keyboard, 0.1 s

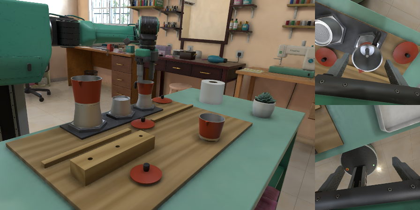R -520 70 498, 0 100 -1, -74 0 -67, 110. L -38 184 930, 0 100 0, 46 0 89, 82. Base. Camera 337, 2 31 95, 100 -6 0

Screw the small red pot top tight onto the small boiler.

L> q12
